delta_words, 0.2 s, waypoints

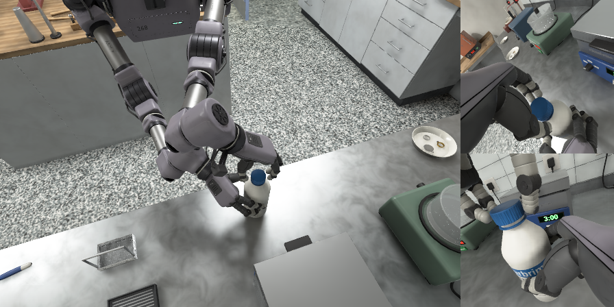R 46 644 330, 79 59 15, 19 0 -98, 64, tips 15 12 124, 24 91 128, 5 90 125, -12 43 56, -28 40 51. L 50 542 327, 0 100 0, -99 0 -14, 45, tips 15 -16 125, 23 -76 125, 5 -77 125, -11 -40 66, -27 -37 59. Base. Camera 1634, -3 81 59, 100 3 0

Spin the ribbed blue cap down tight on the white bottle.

R right 0 tipaway 0 close 15t503541488i501489501m499472495r500500500l500500500 L tipaway 0t500500500i500500500m500500500r500500500l500500500 B500500500
